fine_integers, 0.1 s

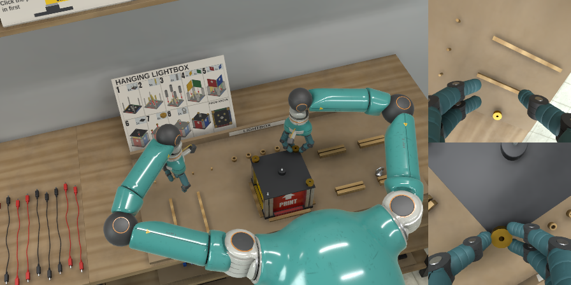R 468 -59 163, 1 0 -100, 57 82 1, 17, tips 0 -17 145, 12 17 146, -12 17 146. L 435 350 169, 0 0 -100, -92 -38 0, 44, tips 0 31 145, 12 -30 147, -12 -30 147. Base. Camera -558 350 1549, 63 -8 -77, -22 -97 -8
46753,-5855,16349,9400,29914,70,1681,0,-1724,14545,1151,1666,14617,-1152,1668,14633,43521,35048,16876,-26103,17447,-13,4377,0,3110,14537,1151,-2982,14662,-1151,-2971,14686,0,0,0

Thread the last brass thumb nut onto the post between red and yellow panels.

46732,-5901,16255,9399,29920,33,175,0,-1291,14422,1152,1280,14520,-1151,1182,14507,41976,38509,14169,-28539,13079,-7,4432,0,3131,14533,1152,-3008,14655,-1151,-3035,14678,3,-11,-2
